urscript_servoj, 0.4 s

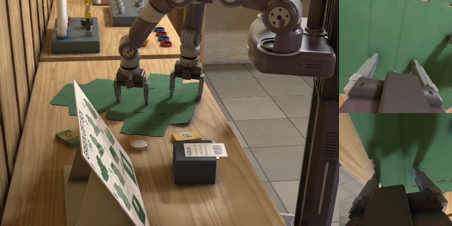R joints -27 39 44 91 -42 6 -23, 364 -54 819, 6 -6 -100, 100 2 5, 94. L joints -11 70 15 60 25 35 -100, 546 35 818, 0 -25 -97, -100 1 0, 93. Torso joints 777. Base. Camera 159 1744 1568, 13 -90 -42, -99 -16 2
servoj([-0.4679, 0.6886, 0.7620, 1.5828, -0.7292, 0.1121, -0.3942]) # right
rq_move(0) # right
servoj([-0.1996, 1.2178, 0.2610, 1.0455, 0.4427, 0.6108, -1.7404]) # left
rq_move(2) # left
set_torso([0.777])
set_base([0.000, 0.000, 0.0000])

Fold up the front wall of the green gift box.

servoj([-0.4477, 0.6171, 0.6922, 1.6749, -0.7125, 0.1098, -0.4376]) # right
servoj([-0.2013, 1.2344, 0.2711, 1.0398, 0.4625, 0.5957, -1.7639]) # left
rq_move(0) # left
